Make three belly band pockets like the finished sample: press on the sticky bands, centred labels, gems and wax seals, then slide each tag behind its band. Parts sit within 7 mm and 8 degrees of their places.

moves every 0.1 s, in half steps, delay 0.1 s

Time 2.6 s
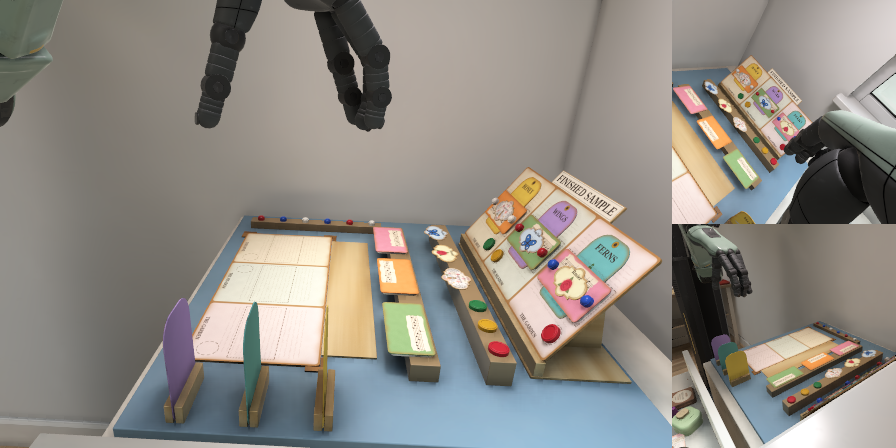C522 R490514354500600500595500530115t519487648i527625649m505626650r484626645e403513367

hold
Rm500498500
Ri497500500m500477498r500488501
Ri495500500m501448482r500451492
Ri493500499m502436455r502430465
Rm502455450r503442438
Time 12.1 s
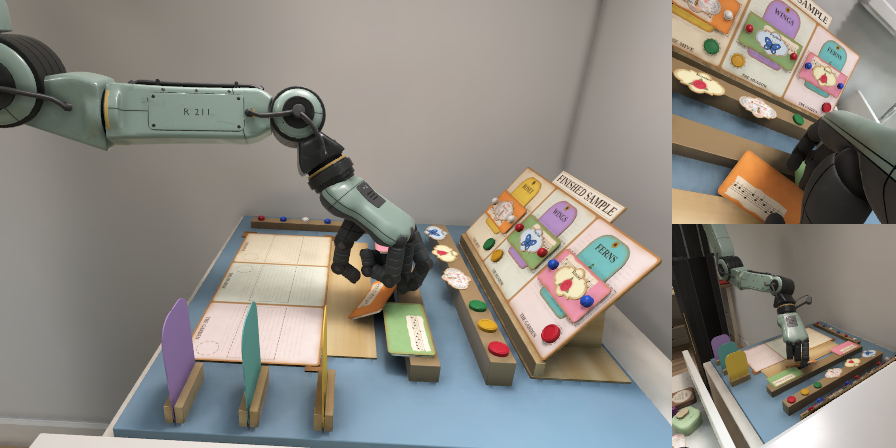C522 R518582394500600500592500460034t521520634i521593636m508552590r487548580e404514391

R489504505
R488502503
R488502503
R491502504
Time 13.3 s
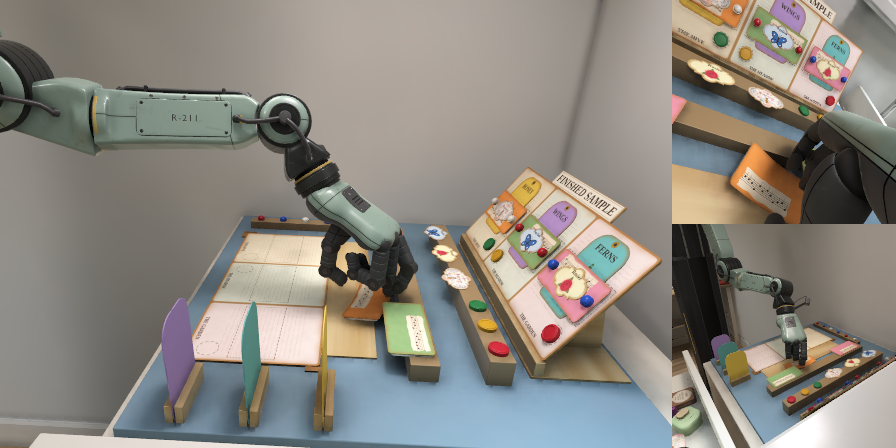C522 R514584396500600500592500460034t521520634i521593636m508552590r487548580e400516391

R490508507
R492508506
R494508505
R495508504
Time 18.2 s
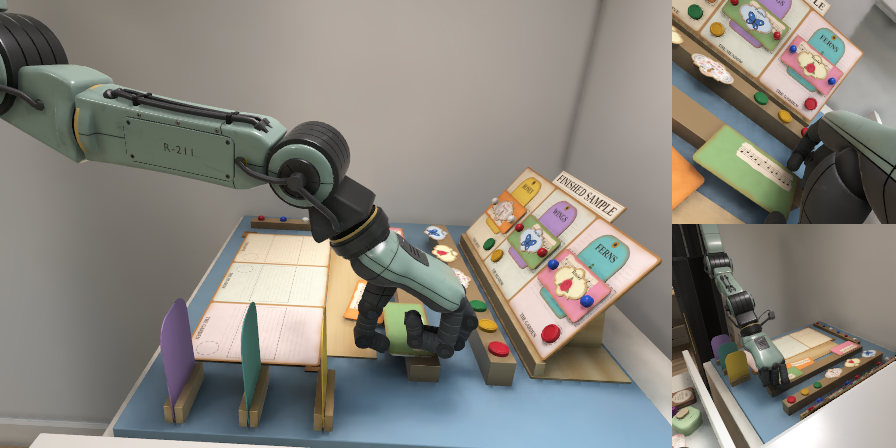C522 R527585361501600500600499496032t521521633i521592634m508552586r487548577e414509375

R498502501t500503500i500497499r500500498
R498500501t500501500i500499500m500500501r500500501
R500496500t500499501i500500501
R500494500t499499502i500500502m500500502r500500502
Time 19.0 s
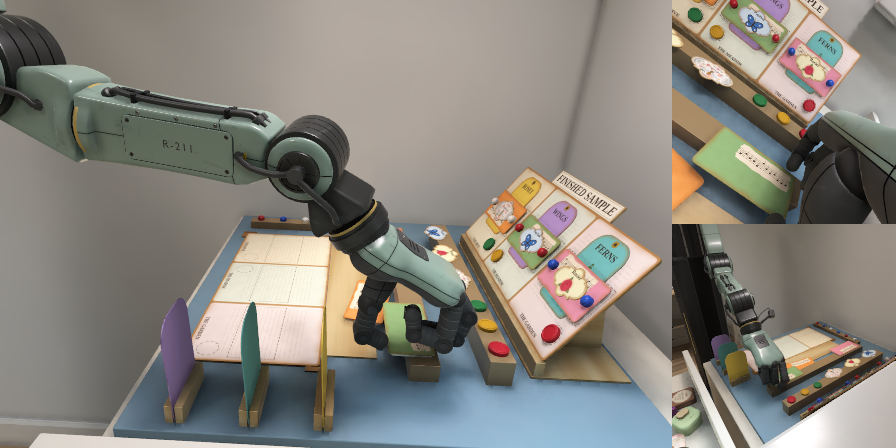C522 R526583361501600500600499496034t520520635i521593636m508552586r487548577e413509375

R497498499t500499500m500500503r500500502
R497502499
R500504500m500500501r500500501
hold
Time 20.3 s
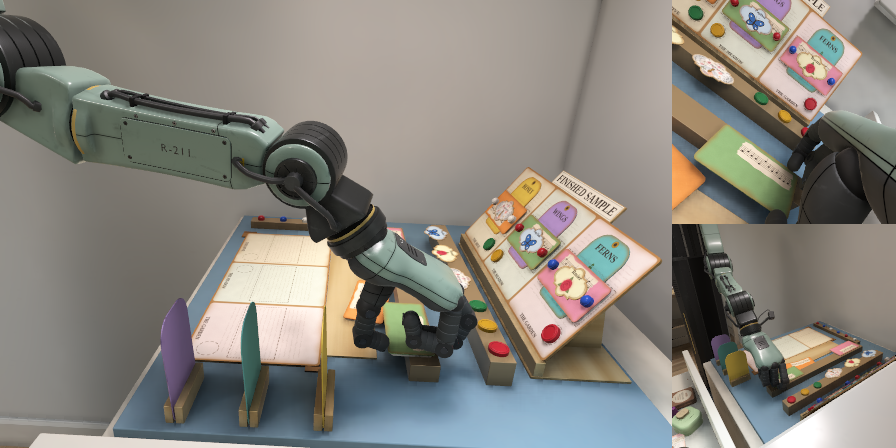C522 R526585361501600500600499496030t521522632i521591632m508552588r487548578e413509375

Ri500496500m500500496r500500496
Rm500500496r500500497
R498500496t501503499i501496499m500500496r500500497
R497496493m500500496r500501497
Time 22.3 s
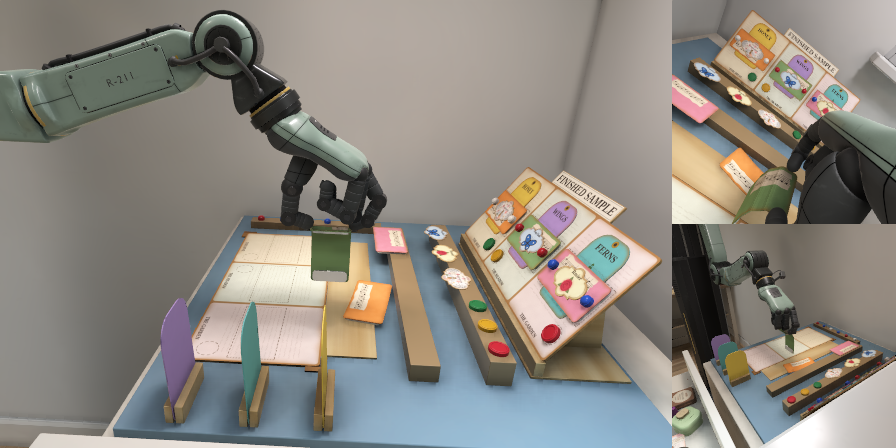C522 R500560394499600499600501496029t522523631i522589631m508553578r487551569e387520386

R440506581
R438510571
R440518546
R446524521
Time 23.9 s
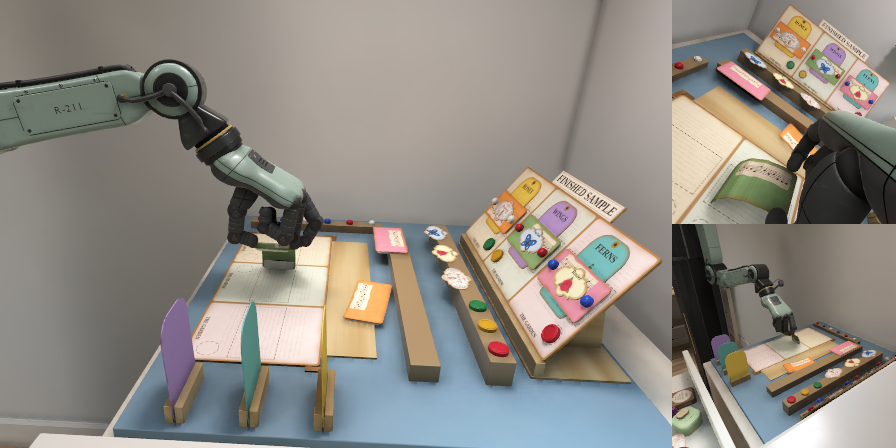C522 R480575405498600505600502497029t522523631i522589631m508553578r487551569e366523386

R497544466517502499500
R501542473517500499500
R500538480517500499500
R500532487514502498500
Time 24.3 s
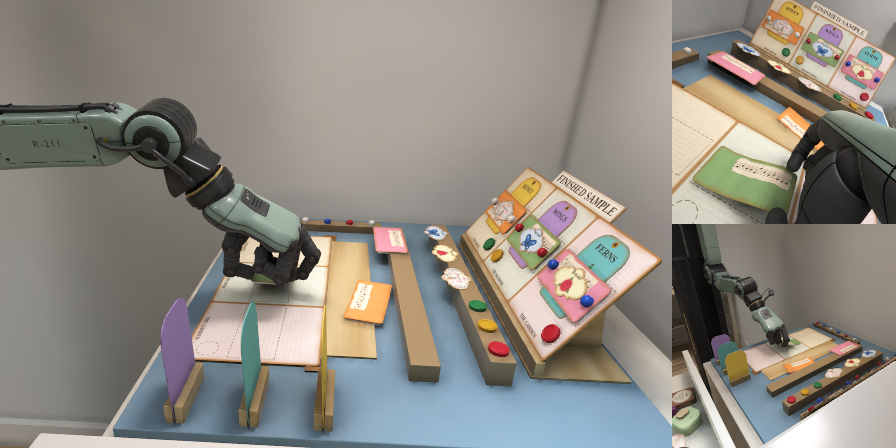C522 R479585399499598521600502497029t522523631i522589631m508553578r487551569e364523385

R499524494508502498500
R499516498
R500510500500500500500
R500508500
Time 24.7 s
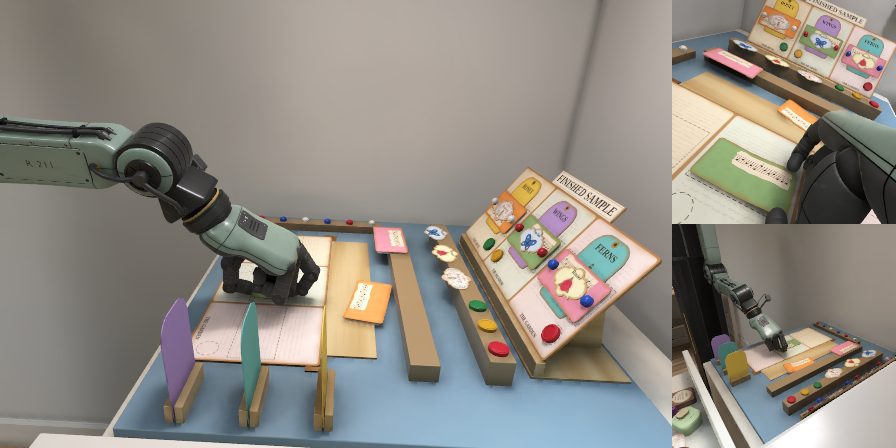C522 R479589398499597524600502496029t522523631i522589631m508553578r487551569e364523385

hold
Ri500497499
hold
hold
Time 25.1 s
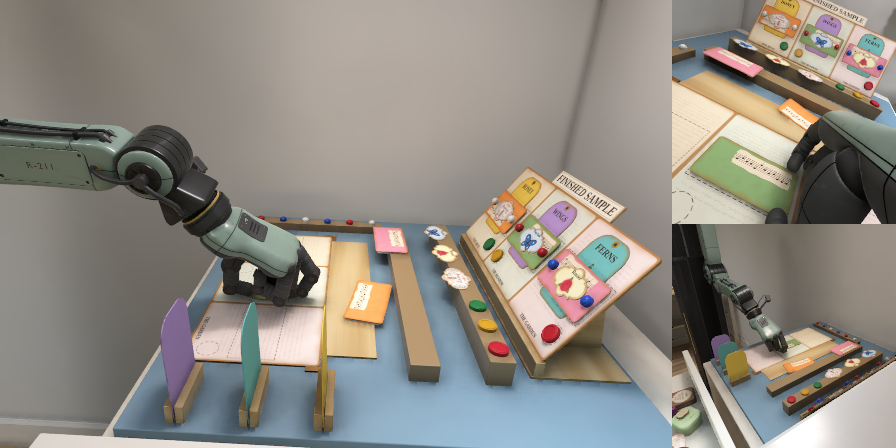C522 R479590398499597524600502496029t522523631i522589631m508553578r487551569e364523385

Rt500502500i500498500
R500500500t499501502i500500503m500499503r500499502
R500498500t498497506i498504507m500500507r500499506
Rt500494508i498507509m500500507r500499507
R498500501t499495505i498508507m500500508r500499507
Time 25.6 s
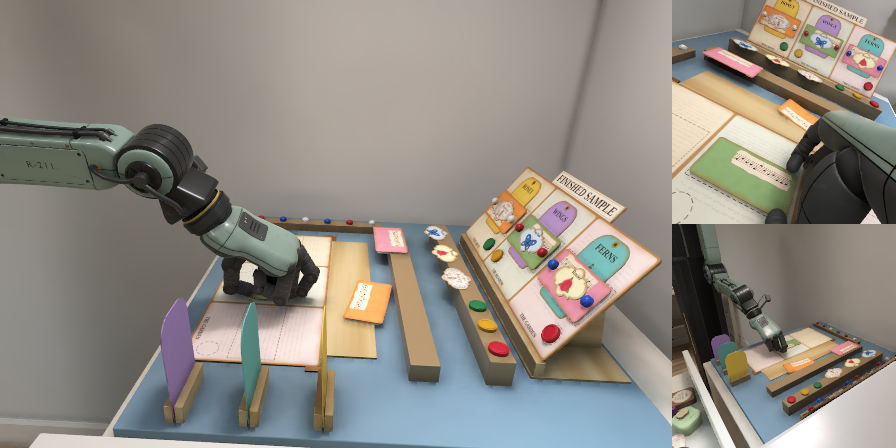C522 R479589398499597524600501496029t521522633i522588634m508553581r487550572e364523385

R498504501t500494504i499507505r500498505
R498506501t498494502i499506503
R498504501t497494502i499506503
R496502502t495495501i499506502m500500501
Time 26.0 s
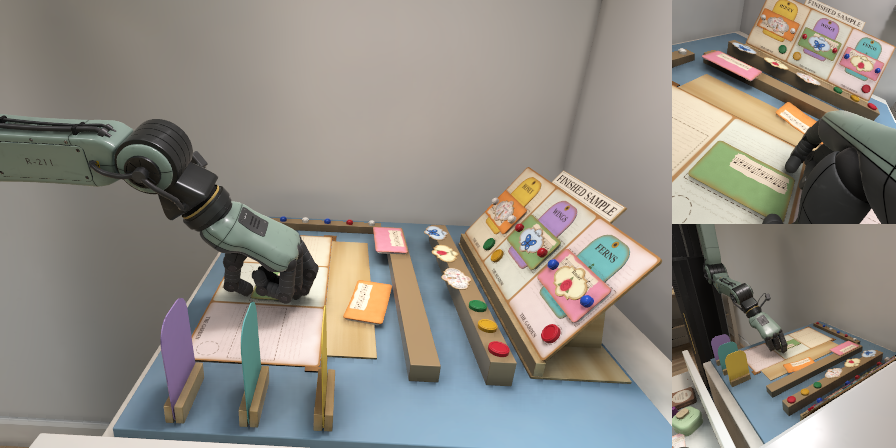C522 R480588398500597524600501496035t521519639i520594641m508553589r487548579e364523385

R498500501t497496500
R498496501i499505500
R501492502t501500500
Rt502502500i500500499
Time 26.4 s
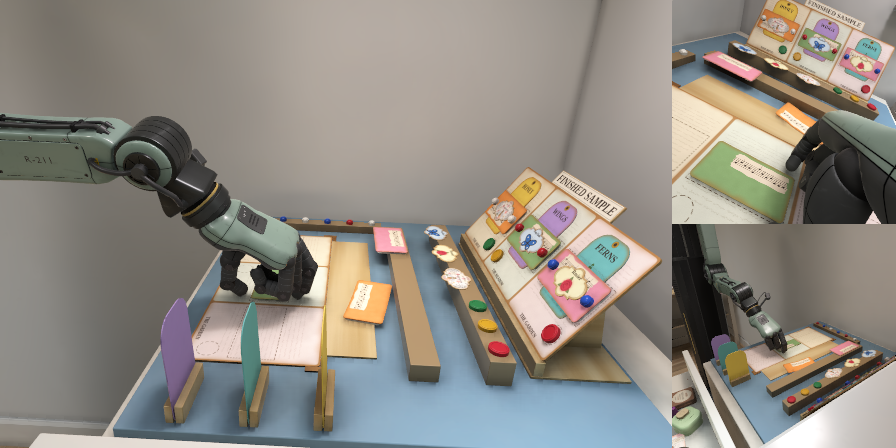C522 R479587398499597524600502496043t517514639i519600642m508553590r487548580e364523385

R500496500t502502500i500496499
Ri501496499
hold
R500498500t500498503i500501503
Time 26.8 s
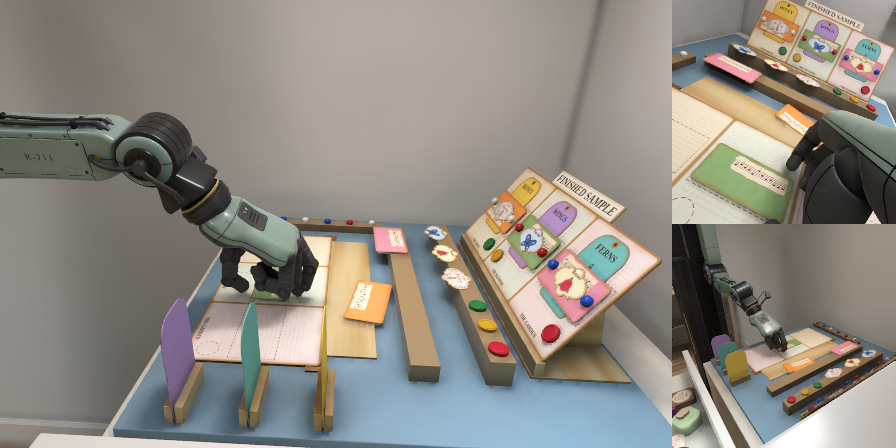C522 R479586398499597524600502496040t519516639i519597641m508553590r487548580e364523385

R502484499t501496508i500505509
R508470498498500501500t499497508i500504508
R536470488491508504500t501498505i500502504
R567476478484518508500i500500501
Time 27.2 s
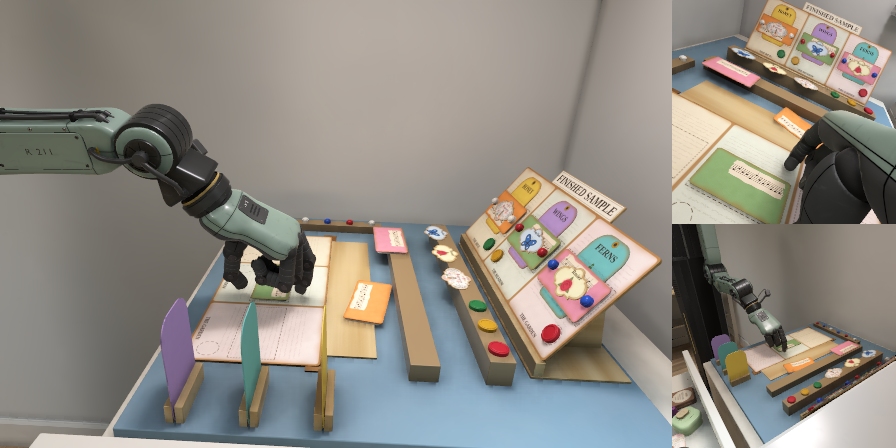C522 R481582397499597523600502495046t519512647i519602650m508553590r487548580e367523385

R583482475480522509500t503498501
R587484473479522507500
R584484472479522507500t499499500
R580488472481520507500
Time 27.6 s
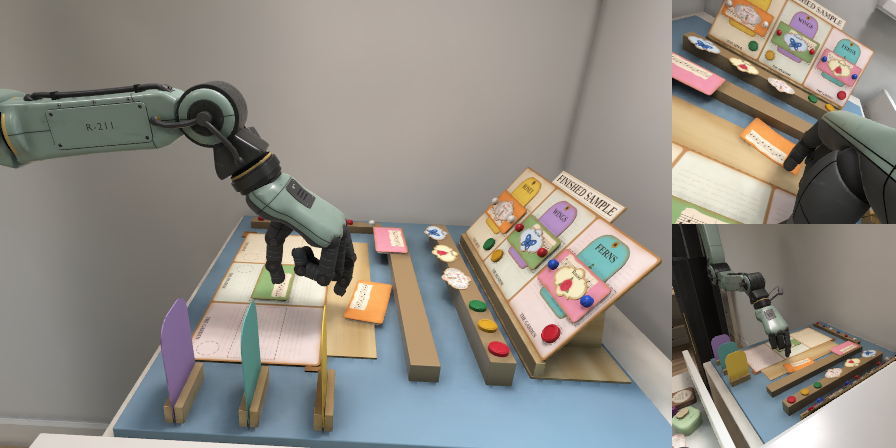C522 R497579392496599511598506481048t522510649i519602650m508553590r487548580e382521386

R569498477488512503500
R553508482
R528508489497500499500
hold
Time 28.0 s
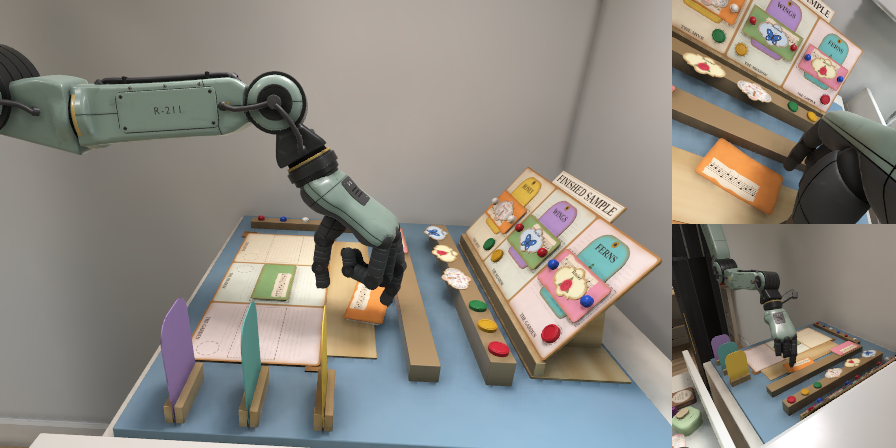C522 R512578386493600503595508471048t520510649i519602650m508553590r487548580e399516387

hold
hold
R498516501499500498500
R496532502500500496500
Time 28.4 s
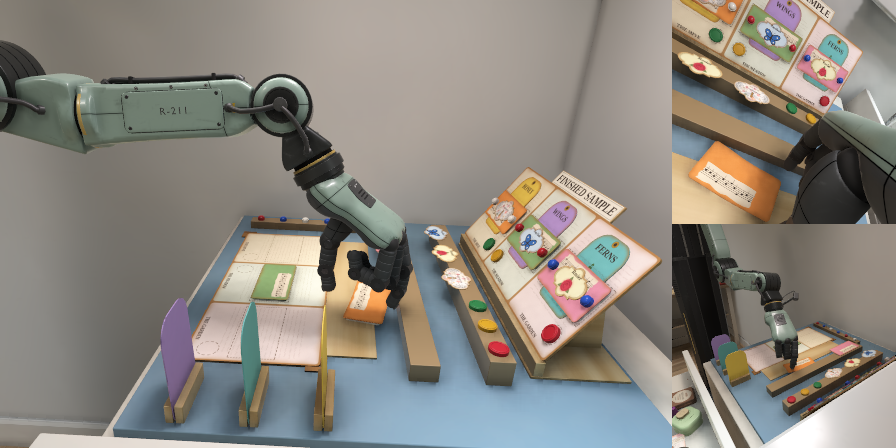C522 R512578386493600502595507471048t520510649i519602650m508553590r487548580e400516387

R496534502500500496500
R496524500
R491512500
R485504500
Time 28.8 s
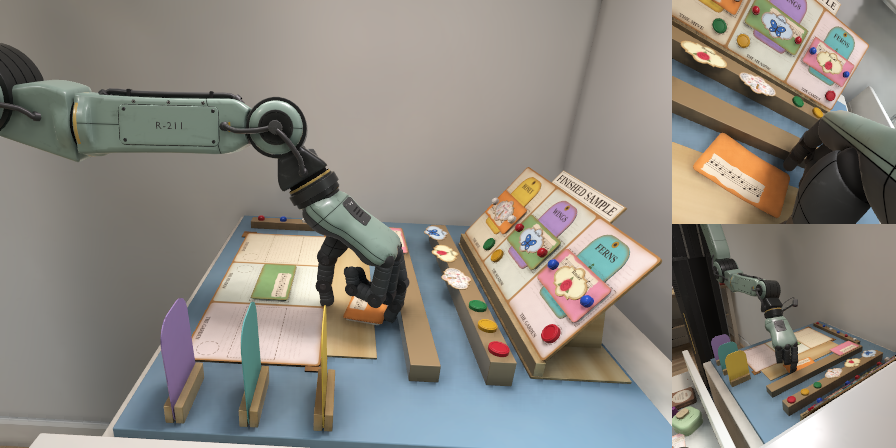C522 R512584386495600502596505471048t520510649i519602650m508553590r487548580e399516387

R483500501
R483498501
R485498500
R487496501
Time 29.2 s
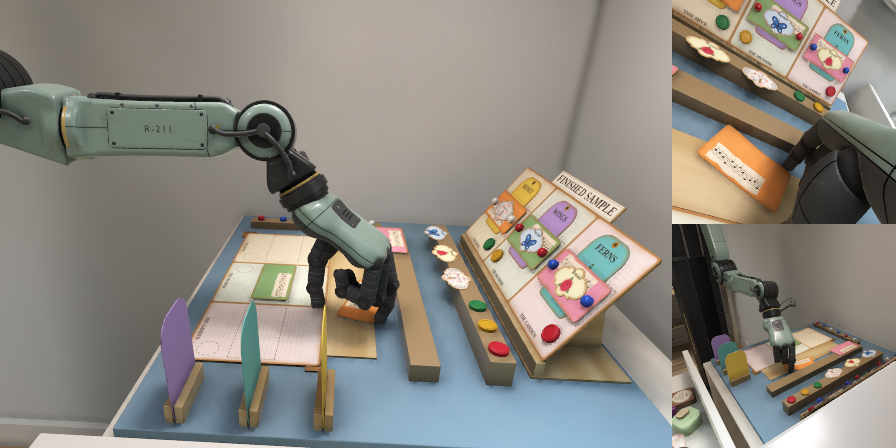C522 R508585386496600502595505471048t520510649i519602650m508553590r487548580e395518387

R494494501
R502486499
R504474500
R502468504
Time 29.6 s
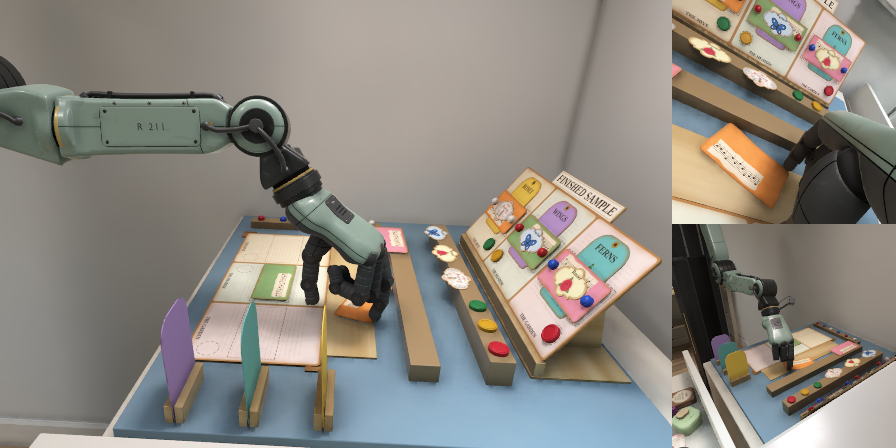C522 R507583386496600502595505471048t520510649i519602650m508553590r487548580e393518387

R500478504
hold
hold
hold
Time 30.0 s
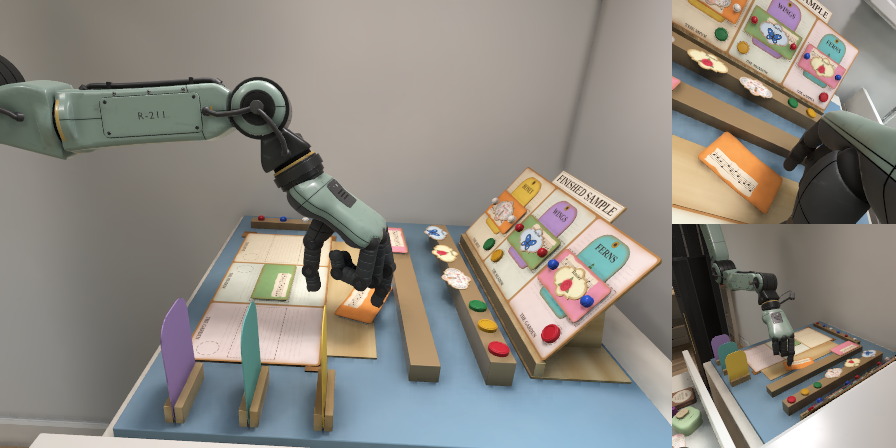C522 R507579387496600502595505471048t520510649i519602650m508553590r487548580e394518387

R505516497
R509530496
R504530498
R497520499
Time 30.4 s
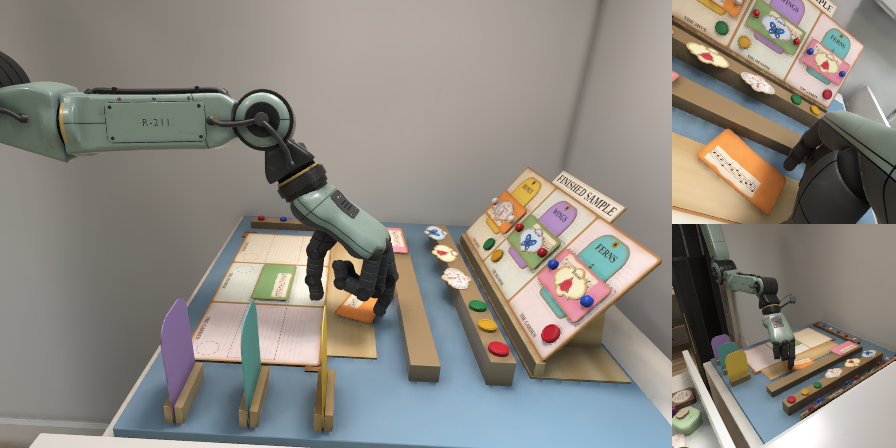C522 R508583386495600502595505471048t520510649i519602650m508553590r487548580e395518387

R491508500
R486502502
R484500503
R486500502
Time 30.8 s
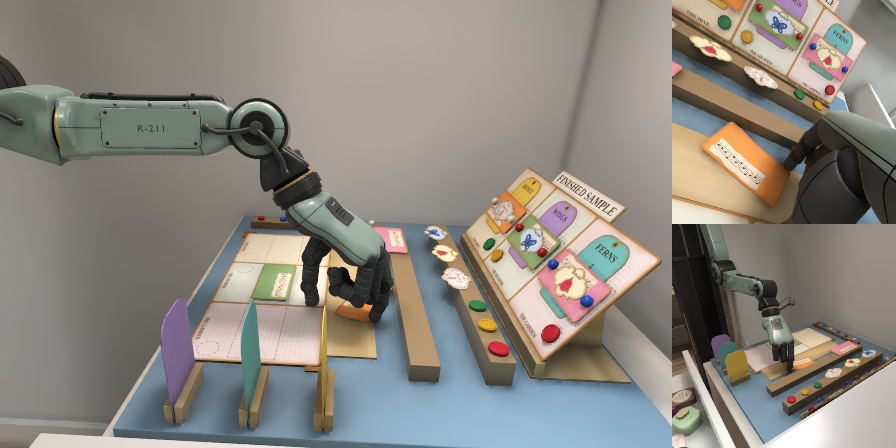C522 R506585387496600502596505471048t520510649i519603650m508553590r487548580e393518387

R494496501
R500490500
R504480500
R505476502
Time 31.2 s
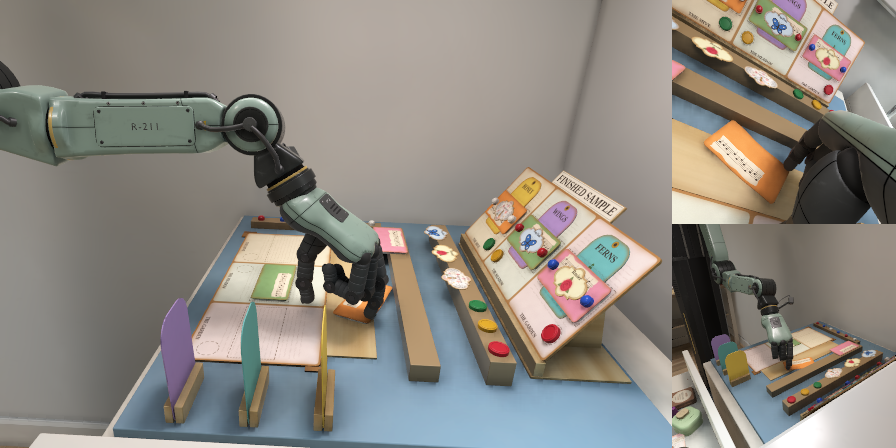C522 R505583387496600502595505471048t520510649i519602650m508553590r487548580e391519387

R503484501
hold
hold
hold
R509480500498508496500t500502497i500497496
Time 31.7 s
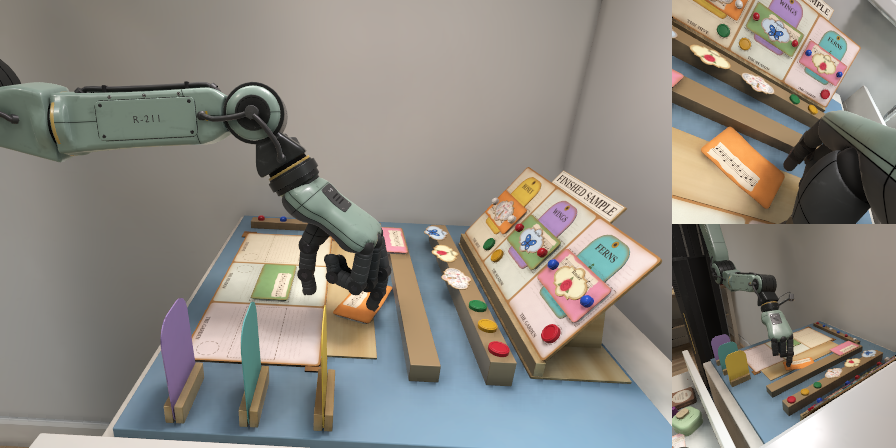C522 R506580387496600502595505471048t520510649i519602650m508553590r487548580e392519387

R520466500497516495500t500506492i500495493
R522494501497514495500t500505492i500496492
R518530501498510496500i501496492
R509530500499506498500t500503493i501497493
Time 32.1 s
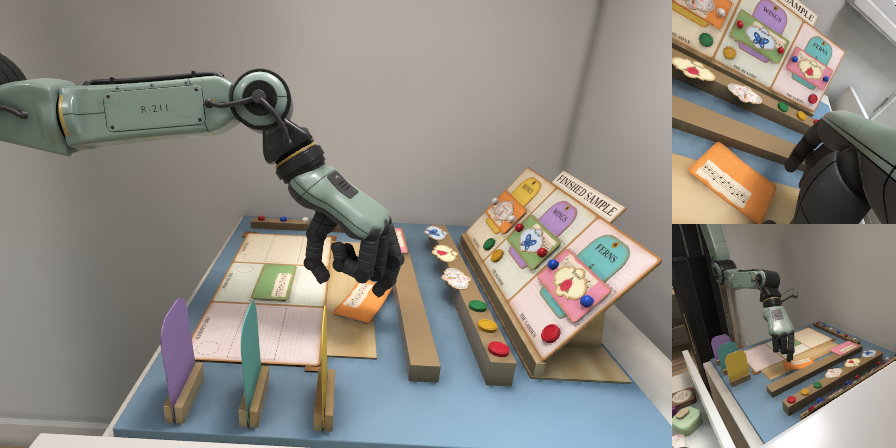C522 R509577387499600501593501463039t520516642i519597643m508553590r487548580e394518388

Rt500504497i500498500m500500499
R500500500t500501497i500500498m500500499
Rt500501500i500498499
R500504500t501504499i501495497m500500498r500501498
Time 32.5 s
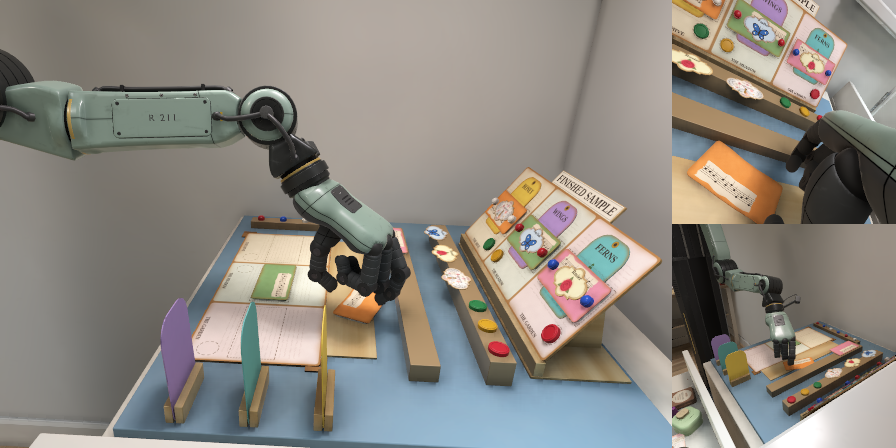C522 R510581387500600500592500460035t520519637i520594639m508553589r487548580e395518388

R498522501t500501500i500500501m500500501r500501500
R496540500500502500500t500499498i500502499
R496538500r500500501
R498524501
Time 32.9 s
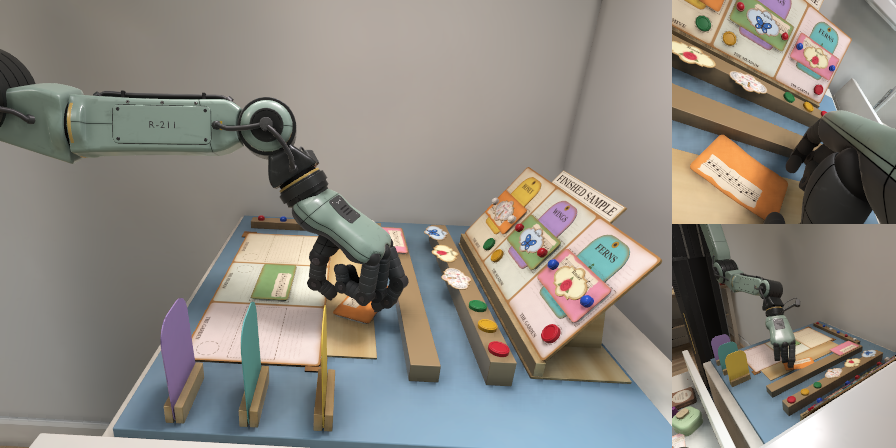C522 R510587387499600500591501460033t520520635i521593637m508553590r487549579e395518388

R501512502
hold
hold
hold
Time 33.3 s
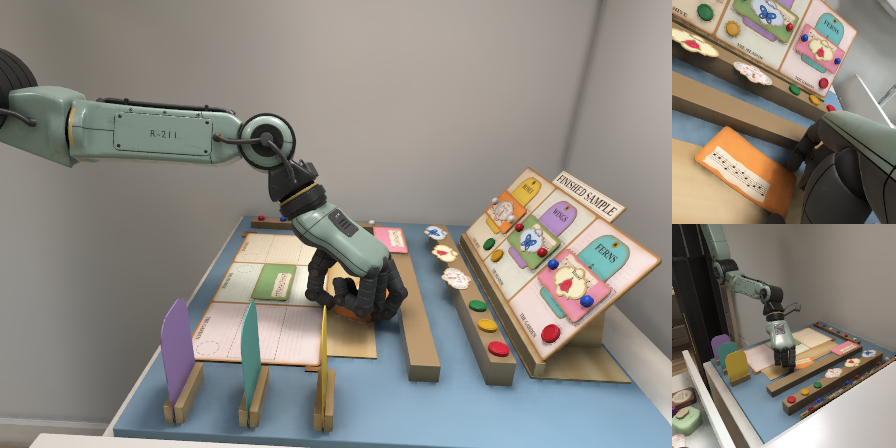C522 R510589387500600500592500460035t520519634i521593636m508553590r487549580e396517388

R497506499t501503494i501496494
R497512499t500503500i500497500m500500499
R500510500t500501499i500499499m500500499
Rt500500501i500500499
Rt501503499i501498498m500500498r500500498
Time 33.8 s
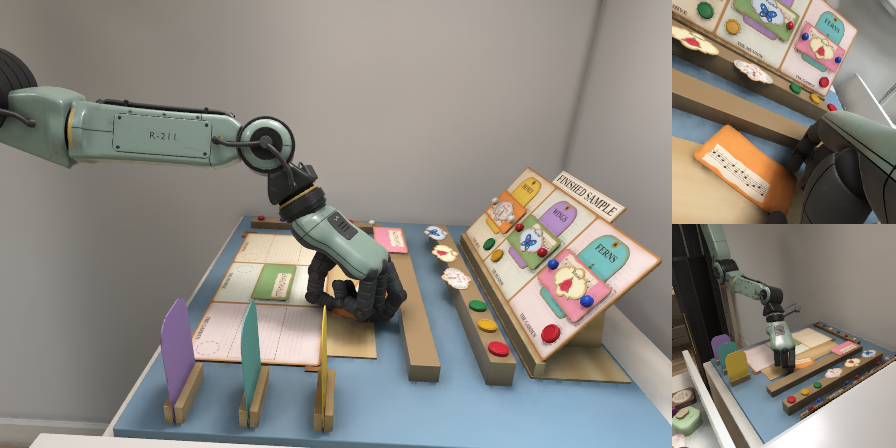C522 R510590387500600500591500460031t521521632i521590633m508553589r487549580e396517388

R500506500i501497499m500500496r500500496
Rt501504499i500497499
Ri500497499m500500496r500500497
Rm500500496r500500497
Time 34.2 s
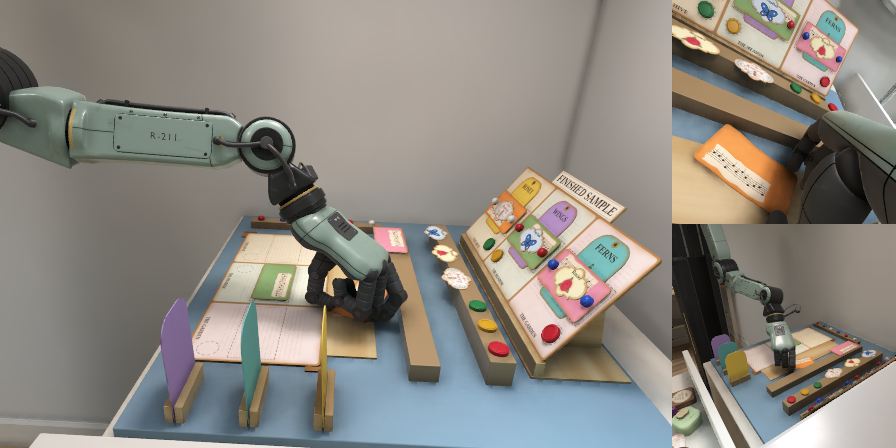C522 R510590387500600500591500460030t521521631i522589632m508553586r487549576e396517388

R498500496m500500496r500500497
R497496493m500500496r500500497
R495492489t500504499m500500497r500501497
R495484489
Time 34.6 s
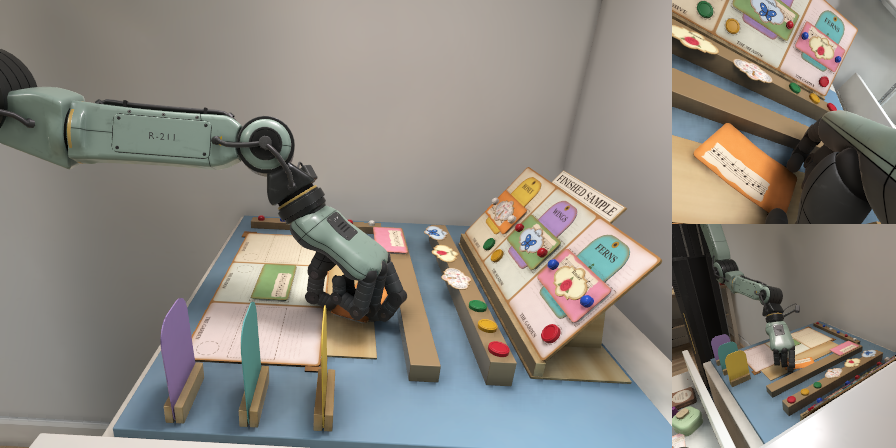C522 R509590386500600500592500460029t521523631i522589631m508553581r487549573e395518388

R497464493
R498444496m500501499r500501498
R500426500
R501416506
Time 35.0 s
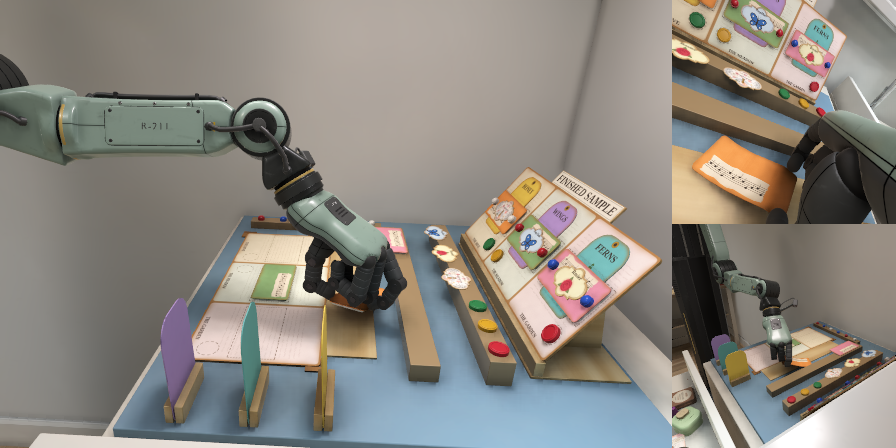C522 R509582385500600500591500460029t521523631i522589631m508553579r487550570e393518387

R498412519498498501500
R493420536498494501500
R481450564501488502500
R471482590501482502500
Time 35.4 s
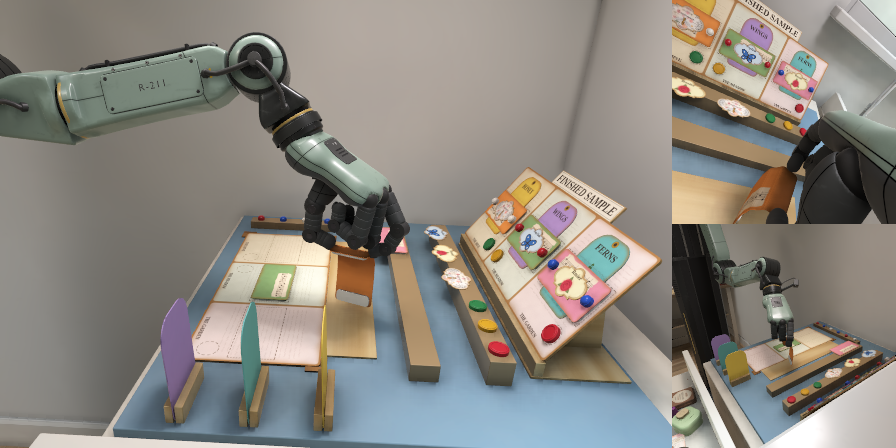C522 R508564389500600500592499461029t521523631i522589631m508554578r487551569e393518388

R467496601501482502500
R466498602501482502500
R465498600501480502500
R467498599501480502500
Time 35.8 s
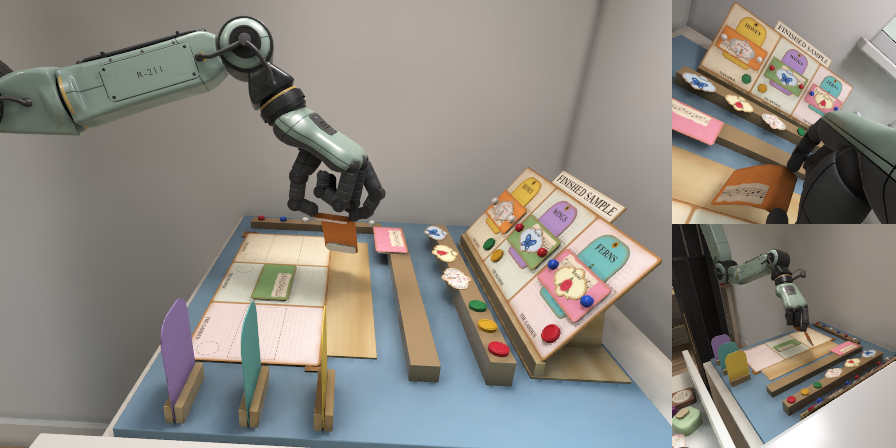C522 R500561412499600499597500476029t521523631i522589631m508554578r487551569e388520393

R467498599501482502500
R467500599503482501500
R460502595503480503500
R455506585502482504500
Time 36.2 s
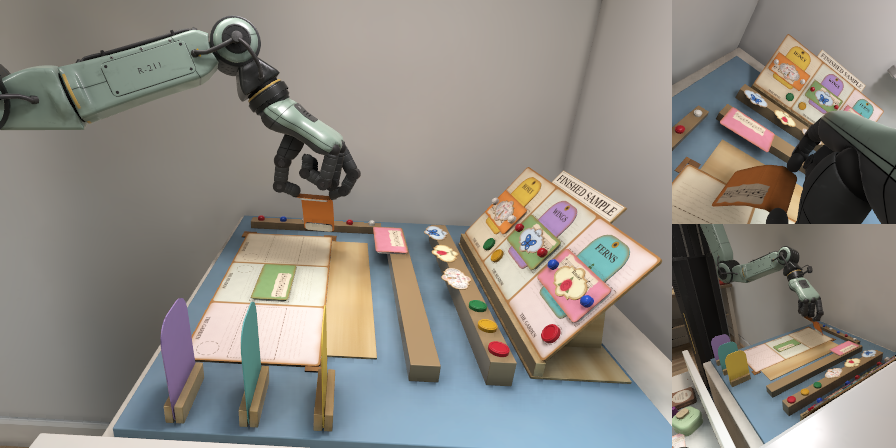C522 R493561431499600499599501488029t521523631i522589631m508554578r487551569e386520396

R451514556501490502500
R450522525
R468516506
hold
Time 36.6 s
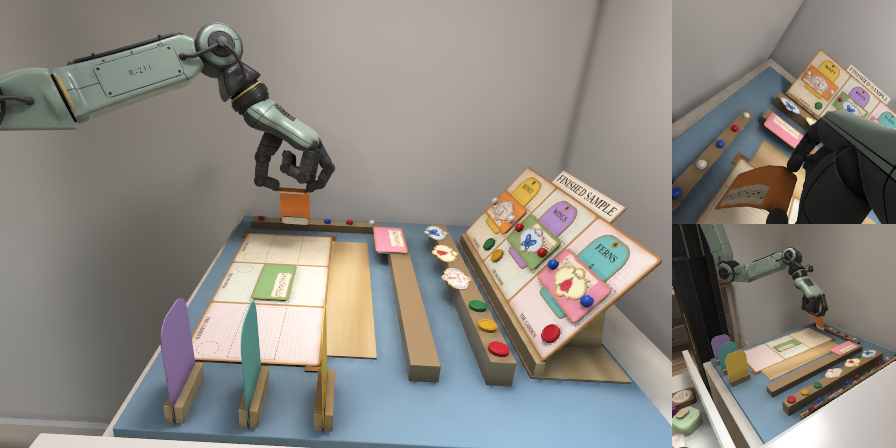C522 R483563444498600499600502496029t521523631i522589631m508554578r487551569e381521397

hold
hold
hold
hold
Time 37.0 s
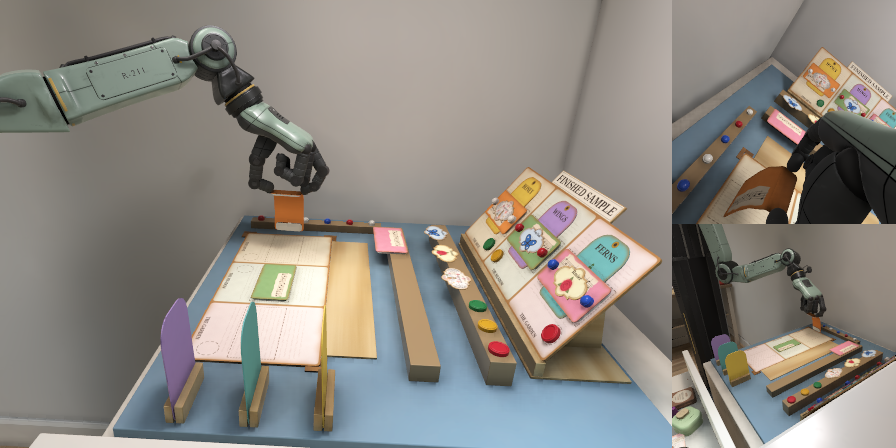C522 R481564444498600500600502496029t521523631i522589631m508554578r487551569e380521396

R497522495
R496544486502500499500
R495548471506500499500
R497544460511500499500
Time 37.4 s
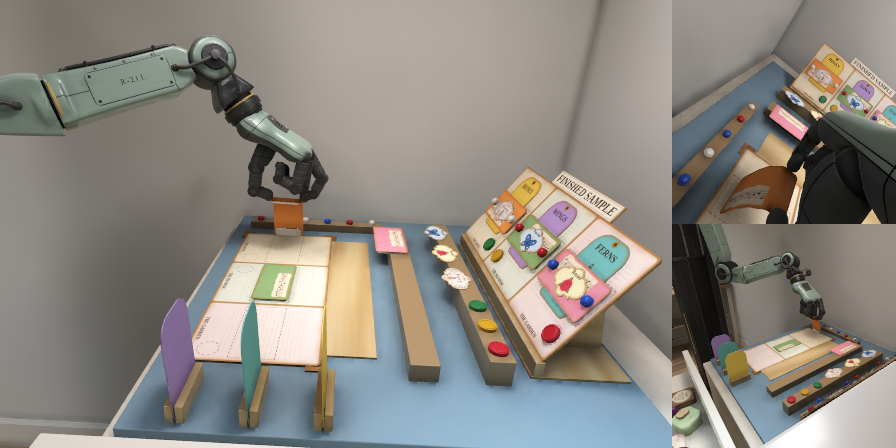C522 R481570442498600501600502496029t521523631i522589631m508554578r487551569e377522394

R499542454514500498500
R498542457514500498500
R497544466517500499500
R499544474520500500500
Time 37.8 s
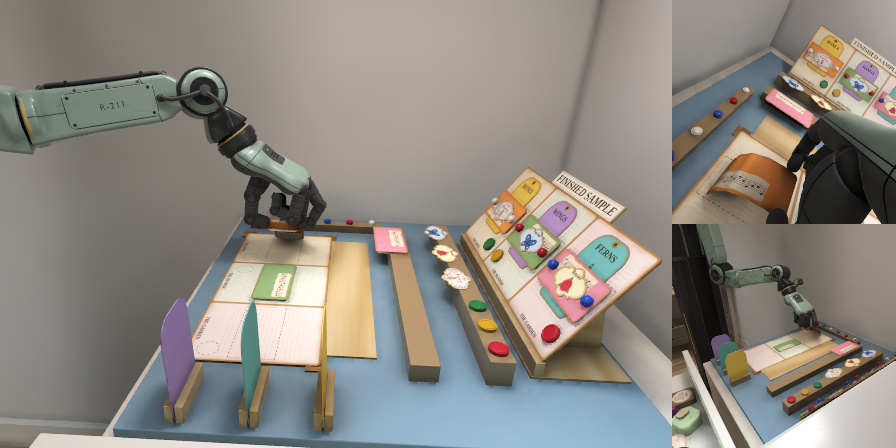C522 R480580433498599512600502497029t521523631i522589631m508554578r487551569e371523389

R500540480517502499500
R499534487514502498500
R499524494508500498500
R499516498
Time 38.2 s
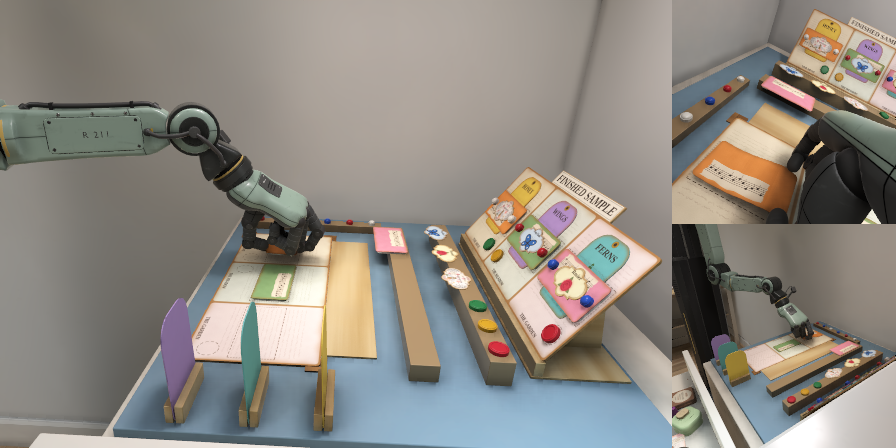C522 R480587430499597523600502496029t521523631i522589631m508554578r487551569e369523387

R500510500500500500500
R500508500
hold
Rt500503499i500499500
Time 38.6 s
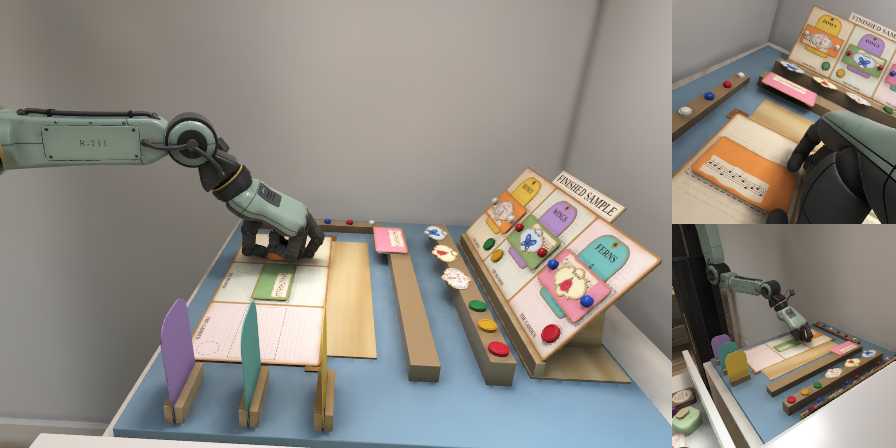C522 R480590430499597524600502497030t521522631i522589631m508554578r487551569e369523387

Rt500502499m500499501r500500501
Rt500501500m500499502r500499503
Ri500500501r500499502
Ri500500501m500501500r500500499
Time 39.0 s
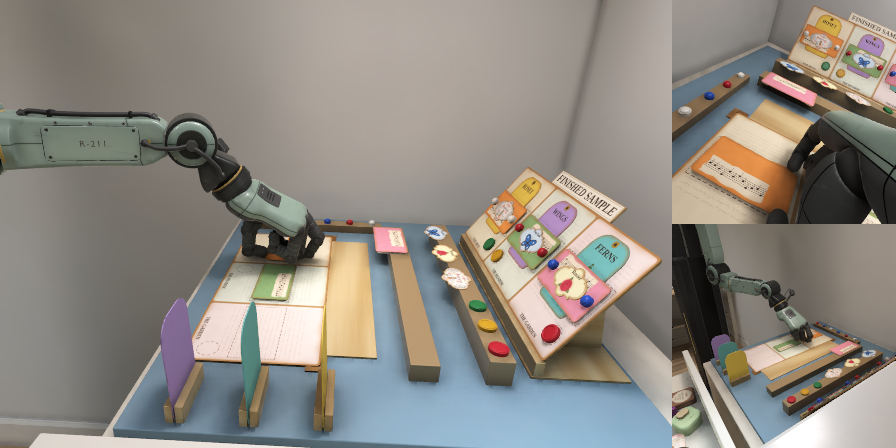C522 R480590430499597524600501497029t521522630i522589631m508553579r487550570e369523387

R500502500t500500501i500501500m500501498
R498500501t499499502
R498498501m500500499
R501496502t499498503i499501501
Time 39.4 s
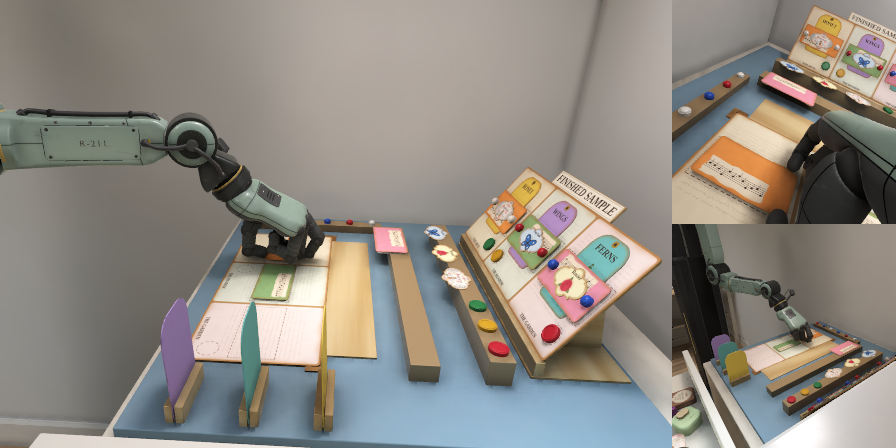C522 R480590430499597524600502497031t521522631i522590631m508554578r487550569e369523387

Rt498496506i499503505
R500494500t497495508i498506510m500499505r500499504
R499494498t501496506m500499508r500499507
R497498499t499497502m500499508r500499507
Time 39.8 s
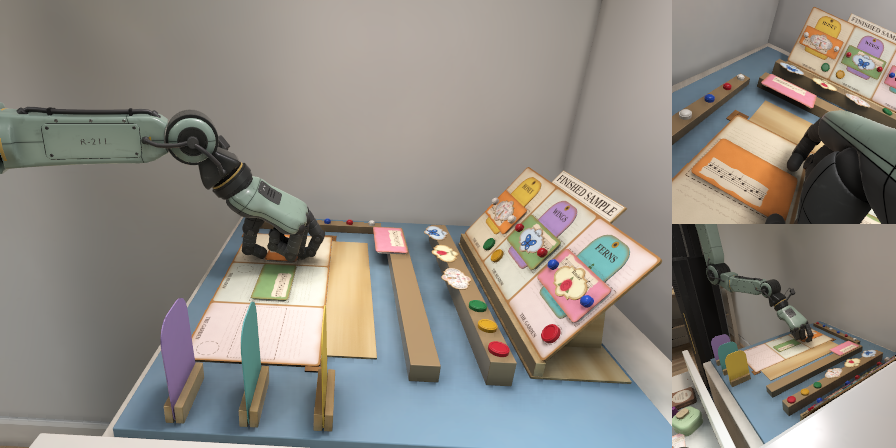C522 R481588430499597524600502497035t519520637i520594637m508553579r487550570e369523387

R498498501t498496501m500500506r500499506
R498494501t496497500
R498490501t498497500m500500502
R500492500t502500499r500500501
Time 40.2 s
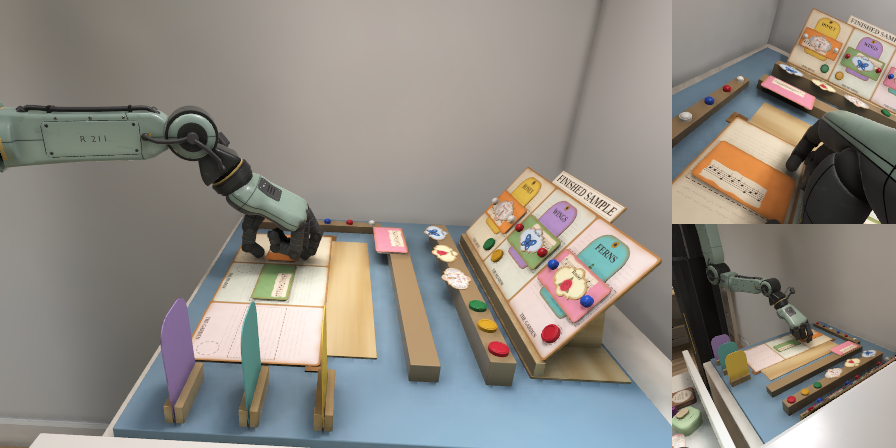C522 R480587430499597524600502497040t517516640i520596641m508553588r487548579e369523387

Rm500500501
hold
R500500500
R500496500t501502497i500498497
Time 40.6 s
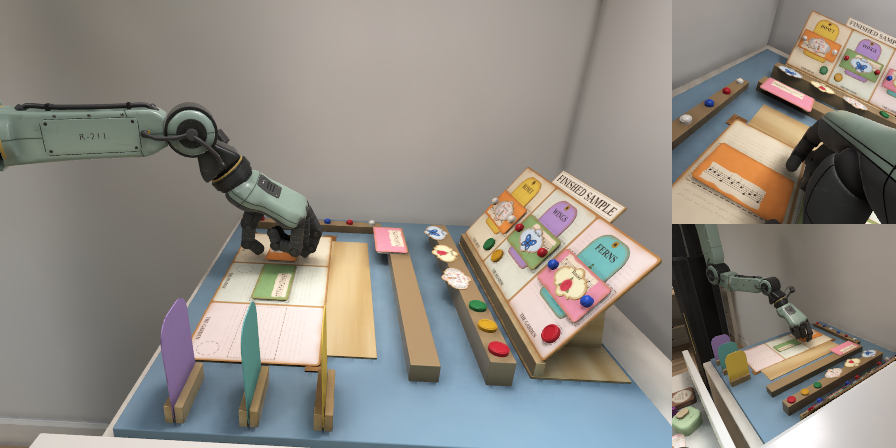C522 R480586430499597524600502497039t519516639i520596641m508552589r487548579e369523387

R503478501t501502500i500498500
R511460506t501505499i501496499m500500498r500500499
R539450517t500502498i500499499m500500501r500500501
R567454531496500500500t500502499i500498499m500500499r500500499
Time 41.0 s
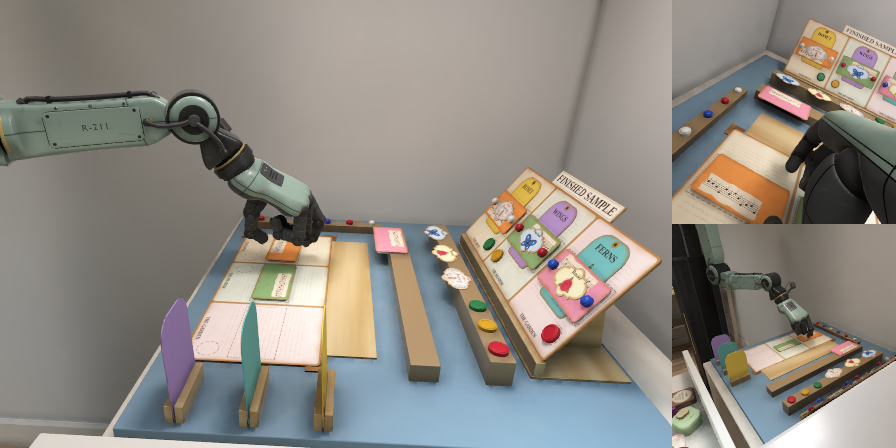C522 R484579432499597524600502497033t520520637i520592639m508552589r487548579e372523388

R589470540488500499500t500504499i500496499m500500497r500501497
R599488547482500499500t500499498i500501498m500500501r500500501
R598496549479500498500t500499500i500501500m500500501r500500501
R594498547481500498500t500501499i500499499m500500499r500500499
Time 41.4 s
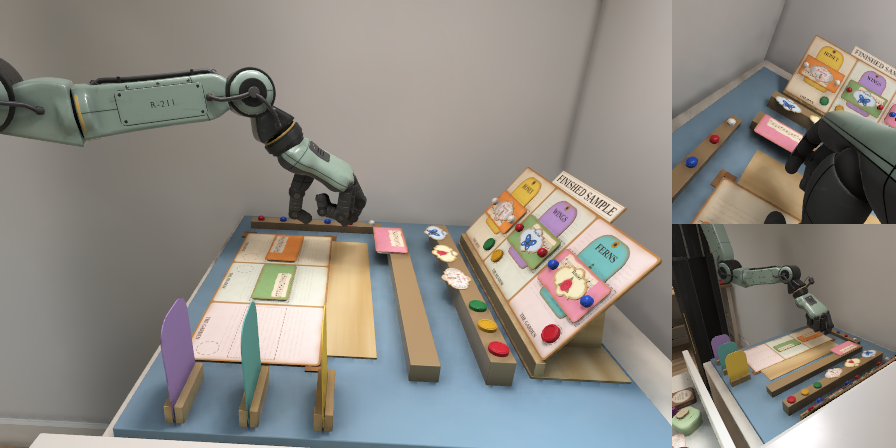C522 R502575440499599515600501496032t520521636i521592638m508552588r487549579e389519395

R585498540483500497500t500499499i500501498m500500501r500500501
R576500535485500496500
R568502532488500497500t501498499m500500502
R563502530493500499500
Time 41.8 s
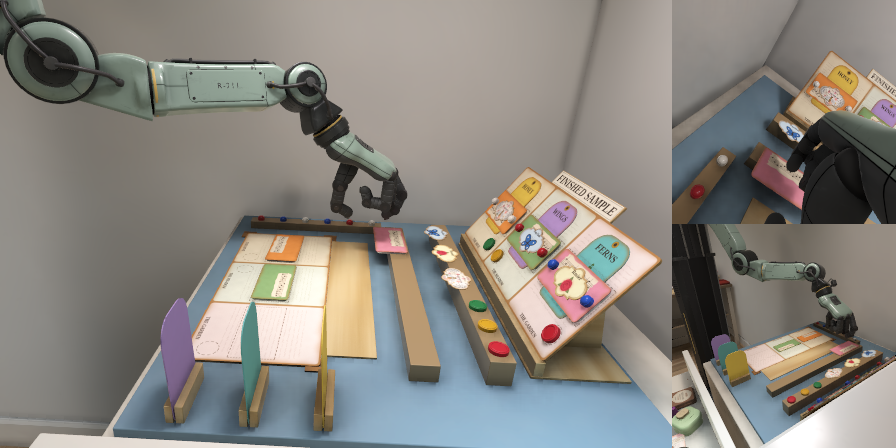C522 R520575448500600502600500496033t520520635i521593636m508552590r487548580e410509407

R556504525
R533504513
R511502504
hold
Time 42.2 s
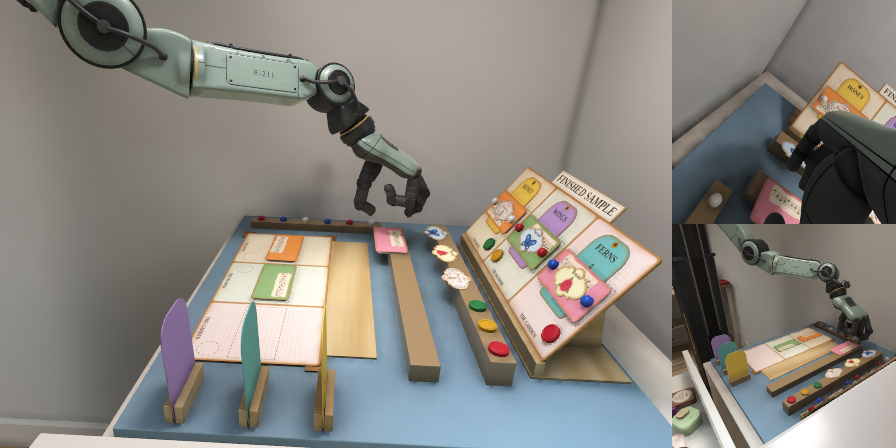C522 R530576453500600500600500497034t521520634i521593636m508552590r487549580e423498414

R499498498
R499502498
R497522499
R495542498
